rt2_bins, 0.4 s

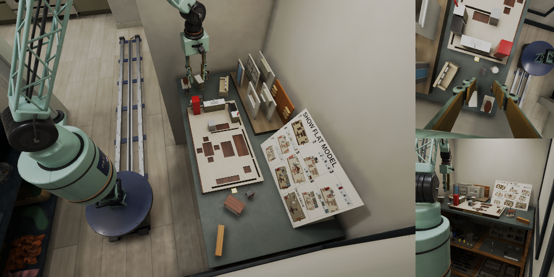R 723 280 174, -1 -2 -100, -100 -6 1, 54. Base. Camera 540 -605 949, 14 52 -84, 96 -28 -1

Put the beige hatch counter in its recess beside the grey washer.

0 147 186 94 129 128 147 176 128 128 128
